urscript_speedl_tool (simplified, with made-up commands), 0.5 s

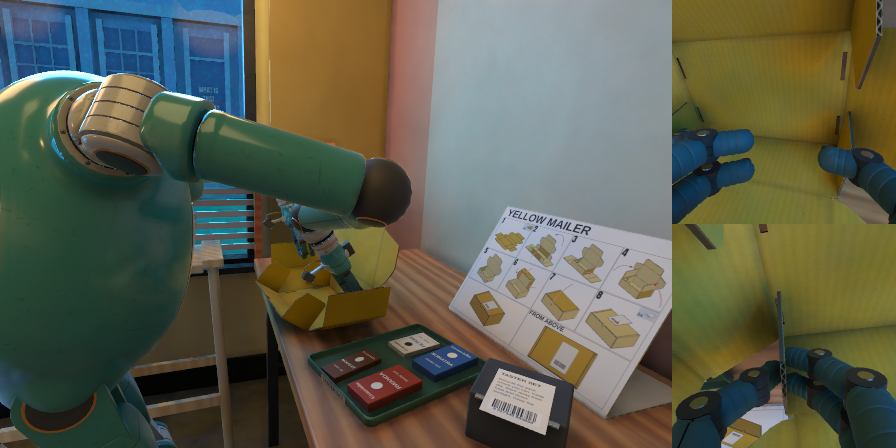R 62 339 829, 50 85 18, -34 0 94, 0, tips 0 -8 145, 12 7 146, -12 7 147. L -70 288 972, 33 93 -15, -28 25 93, 43, tips 0 32 132, 12 -28 131, -12 -28 131. Base. Camera 401, 1 20 98, 100 -3 0

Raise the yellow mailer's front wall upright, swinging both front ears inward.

right: speedl(in_tool([0.000, 0.000, 0.000, 0.00, 0.00, 0.00]), a=5)
right: rq_move(255)
right: set_thumb([0.000, 0.000, 0.000])
right: set_index([0.000, 0.000, 0.000])
right: set_middle([0.000, -0.001, -0.002])
left: speedl(in_tool([0.211, -0.062, -0.031, -0.38, 0.43, 0.14]), a=5)
left: rq_move(173)
left: set_thumb([0.000, -0.002, -0.002])
left: set_index([0.000, 0.000, 0.000])
left: set_middle([0.000, 0.000, 0.000])
set_base([0.000, 0.000, 0.000])
